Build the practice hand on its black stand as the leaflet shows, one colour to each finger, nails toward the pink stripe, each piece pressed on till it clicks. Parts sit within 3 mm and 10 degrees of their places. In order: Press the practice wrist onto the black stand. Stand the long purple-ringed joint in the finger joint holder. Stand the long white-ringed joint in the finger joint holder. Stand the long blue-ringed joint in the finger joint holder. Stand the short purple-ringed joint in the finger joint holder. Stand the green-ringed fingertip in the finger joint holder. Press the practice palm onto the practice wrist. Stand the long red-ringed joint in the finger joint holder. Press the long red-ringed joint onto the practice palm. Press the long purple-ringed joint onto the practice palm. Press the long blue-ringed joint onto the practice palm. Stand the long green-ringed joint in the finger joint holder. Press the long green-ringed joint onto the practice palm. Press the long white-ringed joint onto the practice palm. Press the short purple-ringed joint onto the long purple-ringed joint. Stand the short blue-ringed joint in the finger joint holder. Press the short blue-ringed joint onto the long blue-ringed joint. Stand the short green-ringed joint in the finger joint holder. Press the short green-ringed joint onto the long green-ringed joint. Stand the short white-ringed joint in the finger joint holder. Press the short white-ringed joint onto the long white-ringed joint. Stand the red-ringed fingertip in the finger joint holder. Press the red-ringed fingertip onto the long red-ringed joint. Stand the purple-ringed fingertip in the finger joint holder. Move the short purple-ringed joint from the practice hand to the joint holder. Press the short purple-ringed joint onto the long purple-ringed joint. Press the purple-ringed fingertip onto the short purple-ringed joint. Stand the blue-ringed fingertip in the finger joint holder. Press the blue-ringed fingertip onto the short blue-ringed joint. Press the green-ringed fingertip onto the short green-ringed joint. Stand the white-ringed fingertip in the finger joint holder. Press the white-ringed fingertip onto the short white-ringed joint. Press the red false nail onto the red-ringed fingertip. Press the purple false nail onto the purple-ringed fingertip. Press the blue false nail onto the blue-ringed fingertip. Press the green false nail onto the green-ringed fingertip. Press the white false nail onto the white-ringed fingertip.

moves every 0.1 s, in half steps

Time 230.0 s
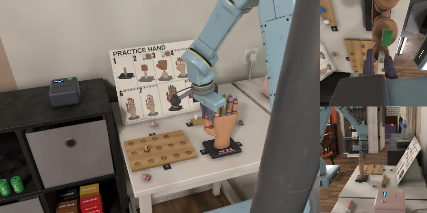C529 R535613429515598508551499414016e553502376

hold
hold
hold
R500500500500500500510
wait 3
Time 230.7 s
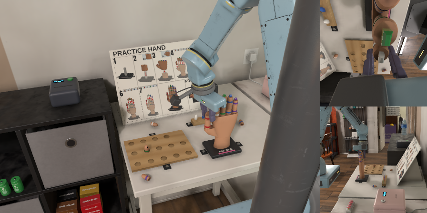C529 R535613429515598508551499414026e553502376

hold
R499500503
R496498505
R498490504
R500478500
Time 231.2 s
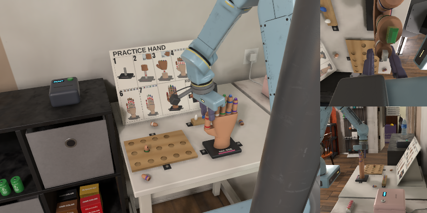C529 R534612430515598508551499414026e553502376

R497468499500502500500
R490466495500506500500
R470480484498518497500
R450494471495532496500
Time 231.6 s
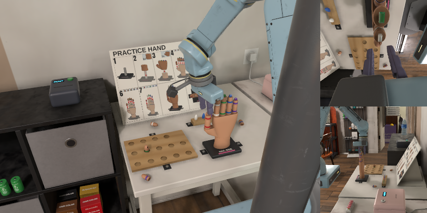C529 R531606428517598507545498411026e553501372

R427502461496548493500
R414504449496558491497e455514515
R405516445495562489497
R406532447496564486500
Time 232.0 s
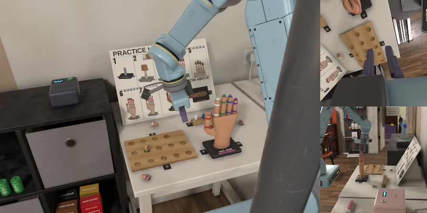C529 R513607418524597495505494400023e543504375

R403560446498562482500
R405582445500560481500
R412596450500556481500
R424598456501550483500
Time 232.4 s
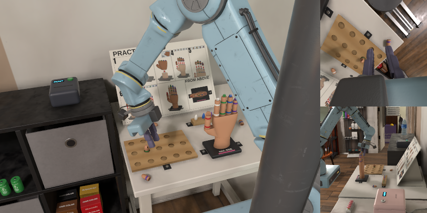C529 R495620407532593483465495407023e521516382

R444592469502536489500
R469576482501520494500e436554504
R488550493501508497500e457534492
R496526501e477518494
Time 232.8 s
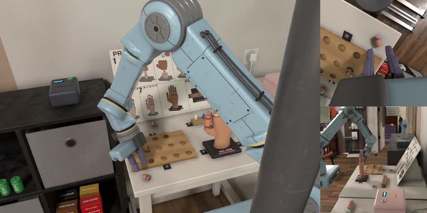C529 R485639401536590476443500418023e506528383

R501508502e493504497
R501502502e499500498
hold
hold
